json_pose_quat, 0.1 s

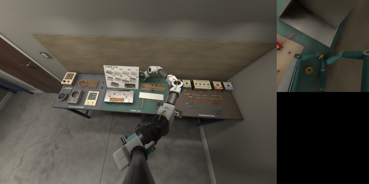R 640 -531 16, 41 15 -90, 72 -66 21, 17, tips 0 -14 201, 14 8 146, -12 7 200. Base. Head -35 62. Camera 34 -49 1080, 38 -26 -89, -57 -82 0
{"arm": {"position": [0.640, -0.531, 0.016], "rotation": [0.017, 0.883, 0.413, 0.222], "gripper": 0.017, "thumb": [0.000, -0.014, 0.201], "index": [0.014, 0.008, 0.146], "middle": [-0.012, 0.007, 0.200]}, "base": [0.000, 0.000, 0.000], "head": [-0.606, 1.084]}

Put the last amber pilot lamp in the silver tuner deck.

{"arm": {"gripper": 0.012, "thumb": [0.000, -0.010, 0.199], "middle": [-0.010, 0.006, 0.199]}, "head": [-0.603, 1.085]}
